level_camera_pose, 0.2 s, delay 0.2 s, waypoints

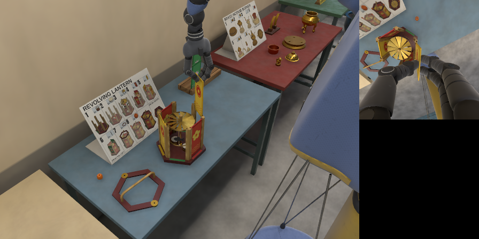R 79 696 1084, 11 99 -1, 93 -10 34, 0, tips 0 -10 176, 15 10 178, -15 10 177. Base. Camera 1078, 0 65 76, 100 0 0
R520674521511599499593490534000t500500500i500500500m500500500 B500500500

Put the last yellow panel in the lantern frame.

R520679520t500509496i500493497m500493497
